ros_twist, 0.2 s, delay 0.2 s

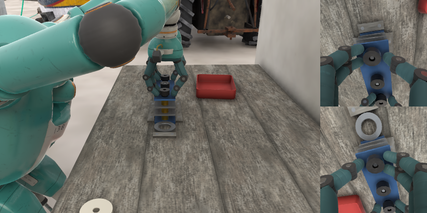R 453 -48 96, -1 4 -100, -98 20 1, 29, tips 0 -23 145, 12 23 146, -12 22 146. L 451 73 98, -1 -4 -100, 98 -19 0, 29, tips 0 23 145, 12 -23 147, -12 -23 147. Base. Camera 476 -784 385, -5 91 -42, 100 4 -2

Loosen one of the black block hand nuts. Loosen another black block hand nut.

right_twist: {linear: {x: -0.002, y: 0.000, z: -0.001}, angular: {x: -0.02, y: 0.07, z: -2.16}}
right_gripper: {position: 0.023}
right_thumb: {thumb_x: 0.000, thumb_y: 0.022, thumb_z: 0.000}
right_index: {index_x: 0.000, index_y: -0.017, index_z: 0.000}
right_middle: {middle_x: 0.000, middle_y: -0.013, middle_z: 0.000}
left_twist: {linear: {x: -0.001, y: -0.001, z: 0.003}, angular: {x: -0.03, y: -0.08, z: -2.17}}
left_gripper: {position: 0.022}
left_thumb: {thumb_x: 0.000, thumb_y: -0.021, thumb_z: 0.000}
left_index: {index_x: 0.000, index_y: 0.028, index_z: 0.000}
left_middle: {middle_x: 0.000, middle_y: 0.022, middle_z: 0.000}
cmd_vel: {linear: {x: 0.000, y: 0.000}, angular: {z: 0.00}}
